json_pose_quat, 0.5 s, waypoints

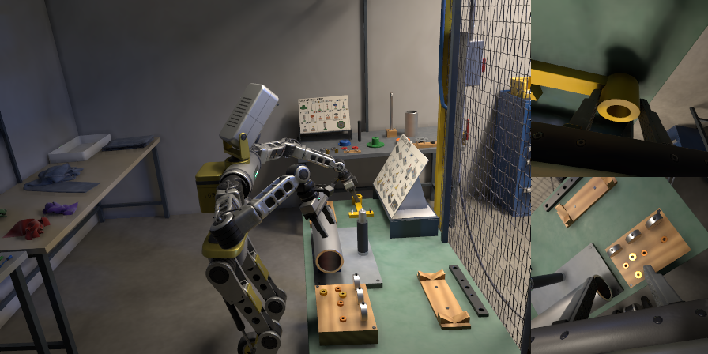R 392 -340 1099, 41 0 -91, -31 -94 -14, 68. L 536 526 815, 41 3 -91, -7 100 0, 54. Base. Camera 416 -1629 1775, -15 92 -35, 99 13 -10
{"right": {"position": [0.392, -0.340, 1.099], "rotation": [0.036, -0.964, 0.169, -0.204], "gripper": 0.068}, "left": {"position": [0.536, 0.526, 0.815], "rotation": [0.211, -0.036, 0.977, 0.009], "gripper": 0.054}, "base": [0.000, 0.000, 0.000]}

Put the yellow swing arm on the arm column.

{"left": {"position": [0.535, 0.392, 0.956], "rotation": [0.206, 0.142, 0.968, -0.030], "gripper": 0.041}}
